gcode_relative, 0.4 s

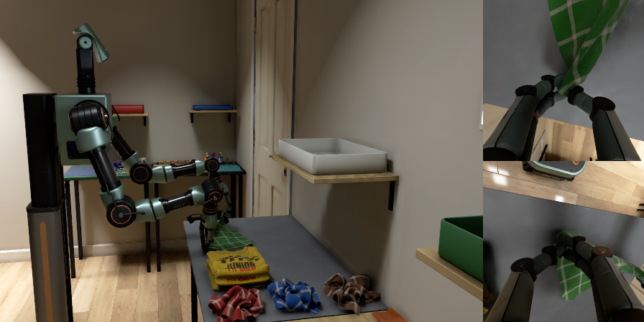R 471 -156 815, -3 37 -93, -16 91 37, 0, tips 0 -6 146, 12 3 147, -12 6 147. L 611 159 816, 22 -17 -96, -97 1 -23, 0, tips 0 3 144, 12 -4 148, -12 -2 145. Base. Camera 209 -1703 1413, 25 95 -18, 97 -25 1

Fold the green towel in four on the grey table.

T1 G91 G1 X-23.0 Y9.9 Z-12.3 A2.7 B2.3 C0.6 S0.0
T2 G91 G1 X-14.9 Y6.7 Z-11.9 A0.2 B2.7 C-0.2 S0.5
T2 M100 (thumb) 0.0 0.2 1.1
